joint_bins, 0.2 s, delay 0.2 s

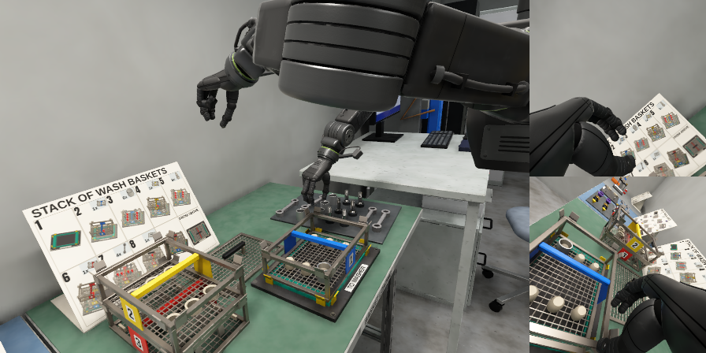R joints 94 28 -124 102 78 -21 9, 480 -9 153, 3 0 -100, 33 94 1, 41, tips 13 13 105, 20 66 105, 6 66 105, -9 34 55, -18 33 50. L joints 114 71 -102 120 53 -59 61, 560 280 429, 37 0 -93, -93 0 -37, 26, tips 13 -20 104, 20 -58 105, 6 -59 105, -9 -34 56, -18 -33 50. Torso joints 858. Base. Camera 97 729 502, 58 -75 -31, -80 -59 -8

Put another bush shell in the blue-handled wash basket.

111 146 145 113 155 118 66 129 128 128 128 128 128 128 128 128 128 128 128 128 128 128 128 128 128 128 128 128 128 128 82 128 128 128 128 128 128 128 128 128 128 128 128 128 128 128 128 128 128 128
